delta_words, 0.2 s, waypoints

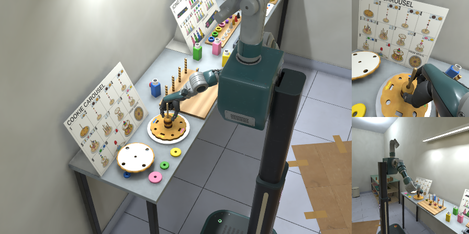R -67 1449 1410, -19 91 -37, -90 0 44, 19, tips 15 24 124, 15 70 125, 7 45 62, -10 42 56, -22 42 51. Base. Camera 1530, -2 72 70, 100 2 0

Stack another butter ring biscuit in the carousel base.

R down 2 away 1 tipaway 0 close 15t502514497i502487497m500500500r500500500l500500500
